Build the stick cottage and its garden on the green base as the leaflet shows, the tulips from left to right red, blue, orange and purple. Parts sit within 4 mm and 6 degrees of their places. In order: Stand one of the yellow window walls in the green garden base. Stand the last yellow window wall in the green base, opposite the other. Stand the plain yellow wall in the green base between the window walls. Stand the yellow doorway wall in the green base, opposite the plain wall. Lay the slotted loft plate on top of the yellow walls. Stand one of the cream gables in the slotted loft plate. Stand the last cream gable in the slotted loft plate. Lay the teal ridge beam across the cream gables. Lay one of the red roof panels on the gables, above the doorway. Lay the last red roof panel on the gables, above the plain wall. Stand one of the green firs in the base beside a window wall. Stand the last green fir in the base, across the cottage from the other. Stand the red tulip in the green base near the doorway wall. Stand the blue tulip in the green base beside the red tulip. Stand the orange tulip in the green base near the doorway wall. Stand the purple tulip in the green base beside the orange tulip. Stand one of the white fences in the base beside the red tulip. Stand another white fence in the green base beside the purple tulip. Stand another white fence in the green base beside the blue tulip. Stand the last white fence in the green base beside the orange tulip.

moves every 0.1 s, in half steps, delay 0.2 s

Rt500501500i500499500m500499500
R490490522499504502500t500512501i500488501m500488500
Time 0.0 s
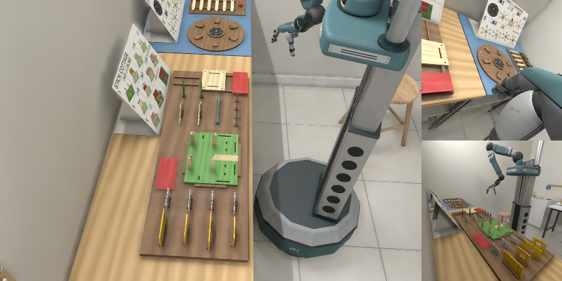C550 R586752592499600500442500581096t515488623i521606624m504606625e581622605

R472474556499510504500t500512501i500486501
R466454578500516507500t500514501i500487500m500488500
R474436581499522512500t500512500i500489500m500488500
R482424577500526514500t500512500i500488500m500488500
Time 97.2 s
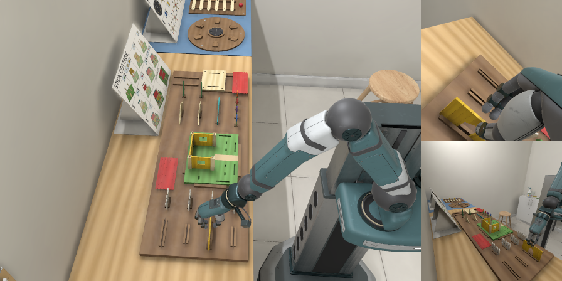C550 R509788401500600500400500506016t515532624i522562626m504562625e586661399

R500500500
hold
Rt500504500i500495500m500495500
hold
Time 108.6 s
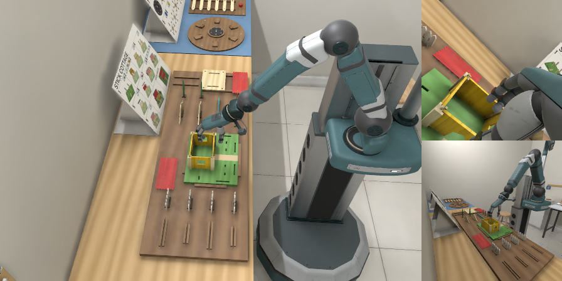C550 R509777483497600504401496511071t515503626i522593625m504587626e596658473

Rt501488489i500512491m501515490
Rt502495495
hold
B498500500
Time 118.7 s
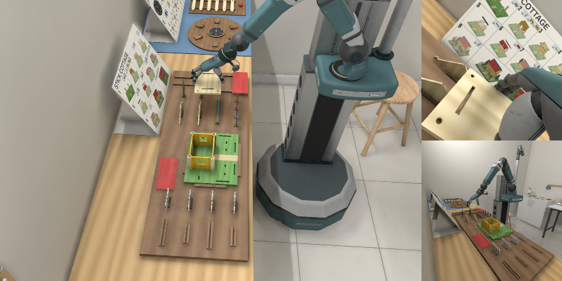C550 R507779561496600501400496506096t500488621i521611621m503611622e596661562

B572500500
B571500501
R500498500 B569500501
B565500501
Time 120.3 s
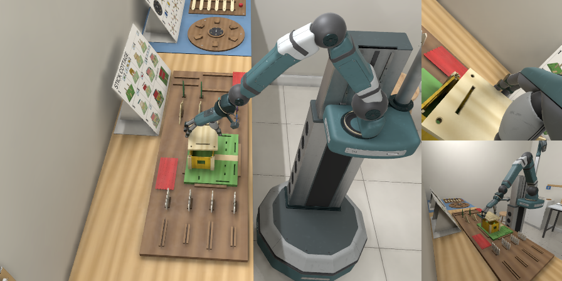C550 R503779489496600501400496506096t500488621i521611621m503611622e592661487

B505500500
B508500500
hold
hold
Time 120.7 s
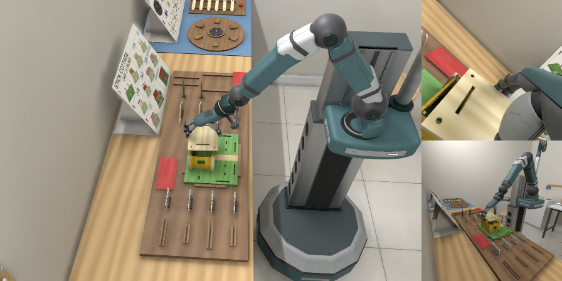C550 R503778489496600500400496506096t500488621i521611621m503611622e592661486

hold
hold
hold
hold
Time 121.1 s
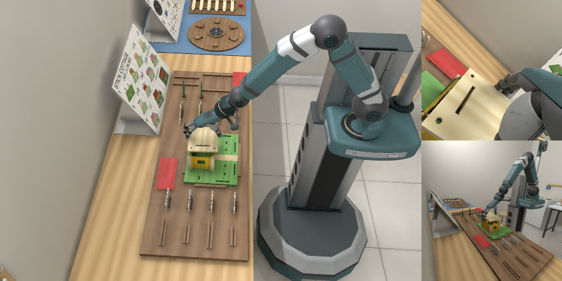C550 R502778487496600500400496506096t500488621i521611621m503611622e592661485

hold
R499502494497502501500
R496508485493506500500
R496512478490508500500
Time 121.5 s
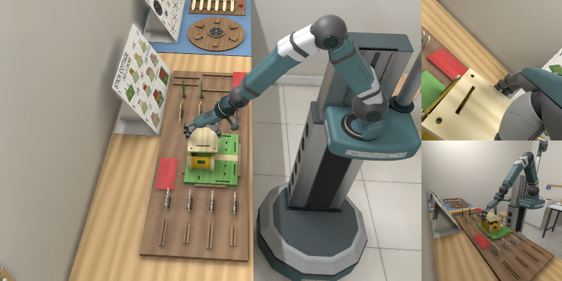C550 R502779487496600500400496506096t500488621i521611621m503611622e592661485

R497508483493506500500
R500504493
hold
R501500498
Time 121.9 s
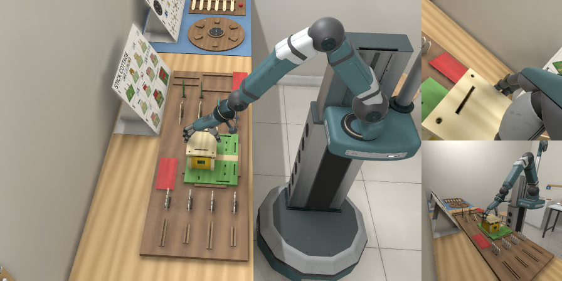C550 R502780483496600495401497511096t500488621i521611621m503611622e590662484

hold
R500502500
R499506502
R499510502
R500510500
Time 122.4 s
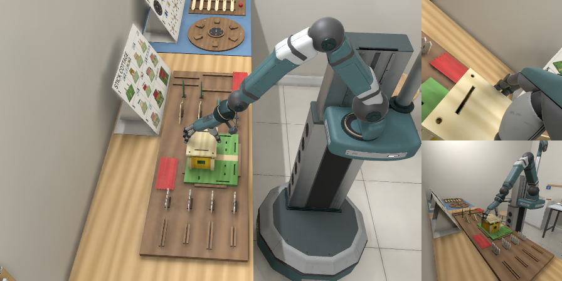C550 R502781483496600495401497511096t500488621i521611621m503611622e590662484

R500508500
hold
hold
hold
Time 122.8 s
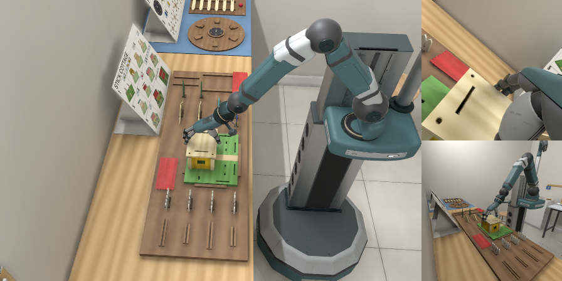C550 R502783483496600495401497511096t500488621i521611621m503611622e589664484

R500500500
R500502500
R500506500
R500506500
R500506500
R500506500
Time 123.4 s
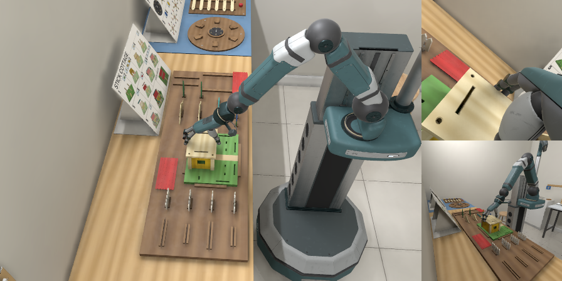C550 R501783483496600495401497511096t500488621i521611621m503611622e588664484

hold
hold
hold
R500502500
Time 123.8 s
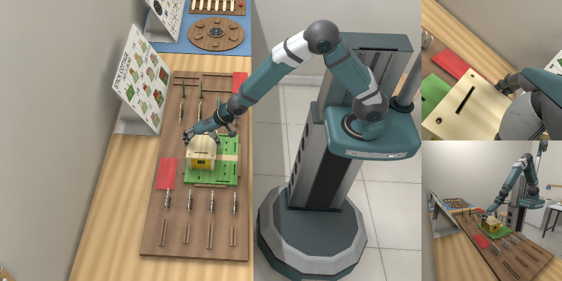C550 R501785483496600495401497511096t500488621i521611621m503611622e588665484

R500504500
R500504500
hold
hold
Rt500506502i500497501m500497501
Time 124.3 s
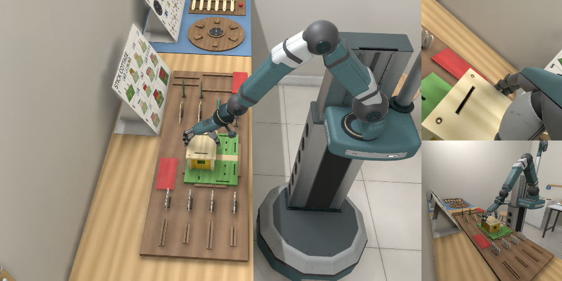C550 R501785483496600495401497511096t500488621i521611621m503611622e587665484

Rt500502500i500499500m500499500
Rt500499499i500501499m500501499
Rt500497498i500503498m500503498
Rt500495497i500505497m500505497
Ri500504498
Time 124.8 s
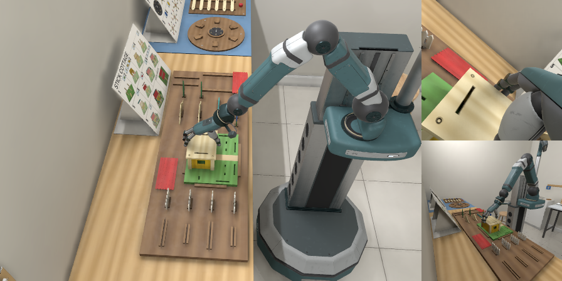C550 R501785483496600495401497511096t500487620i521611620m503612621e587665484

Rt505494498i500502499m500501500
Rt508495500m501500501
R500498500t508496500
R500486500t509498500m501501500
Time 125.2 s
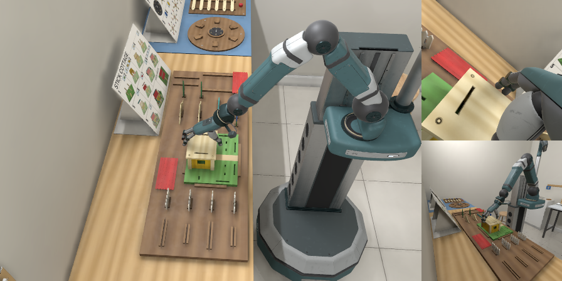C550 R501785483496600495401497511096t503481617i521616618m503616619e587665484

R500472500t507499500
R503464499
R503466499
R500478500t501500500
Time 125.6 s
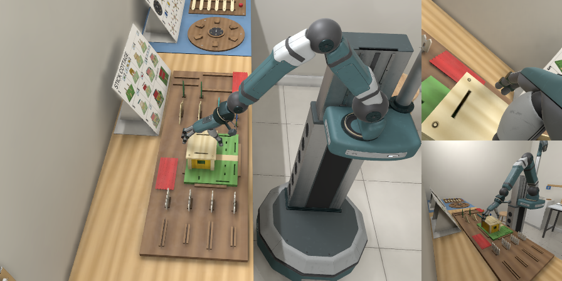C550 R501783483496600495401497511096t513478618i521616618m504616620e589664484

hold
hold
hold
R480494525509494504500t500505503i500495504m500494504
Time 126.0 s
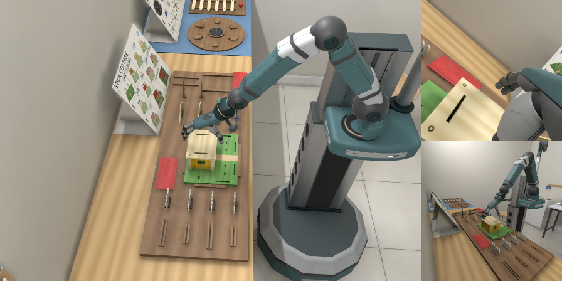C550 R501778483496600495401497511096t515478618i521616618m504616619e592661484

R458488551520486506500t500511506i500489507m500488506
R443488566526482508500i500486506m500488505
R444494568528480509500t500512504i500484504m500488502
R443496570529480510500t500512502i500487501m500489501
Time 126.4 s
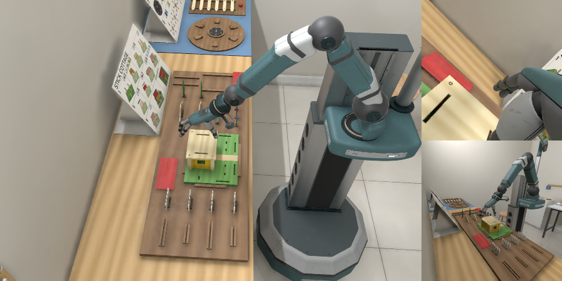C550 R496776490494600504400493504096t515485622i521609623m504608624e590662485

R444496571530480509500m500488500
R446496569529482507500t500503500i500496498m500488500
R449498564527484506500t500509500i500493499m500488500
R467498541518488505500t500511500i500490500m500488500
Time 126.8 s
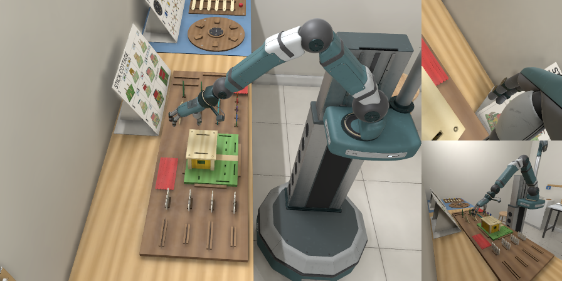C550 R485776503487597521401489489081t515497625i521591626m504595625e585668490

R489500517t500511500i500489500m500488500
Rt500510500i500489500m500488500
R502500501500500500500t500510500i500488500m500488500
Rt500510500i500487500m500488500
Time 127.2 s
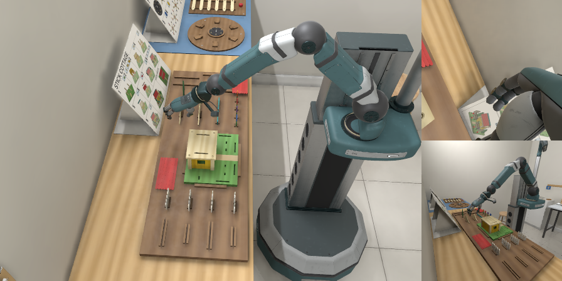C550 R478775512482593532403488480055t515509625i521580626m504578625e581671493

Rt500510500i500488500m500495500
Rt500511500i500494500m500494500
Rt500511500i500496500
Rt500502499i500496499m500497499
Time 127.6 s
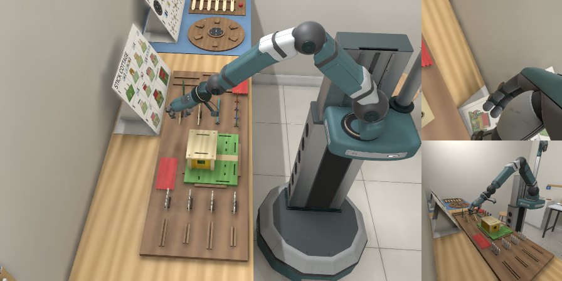C550 R478775513482593532403488480029t515521625i521565626m504566626e581672493

Rt500503500i500499500m500499500
Rt500503499i500498499m500499499 B504500500
Rt501508499i500497499m500498500 B513500499
Rt500501500i500501500m499500500 B525500499
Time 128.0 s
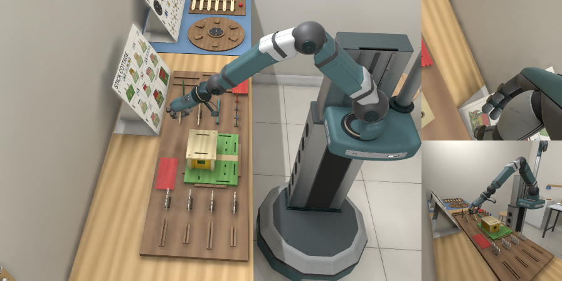C550 R478775513482593532403488480019t515528624i521561625m505562625e581672493

Rt500503499i500499500m500499500 B536500498
Rt500499501i500502501m500501501 B545500498
Rm500501500 B553500497
Ri500502500 B560500497
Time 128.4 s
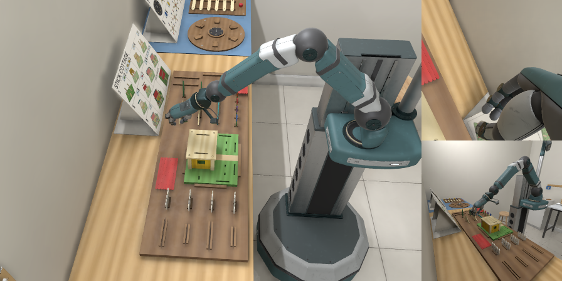C550 R477775502482593532403488480014t515532624i521560625m504561625e581672484

B566500496
B569500496
B570500496
B569500496
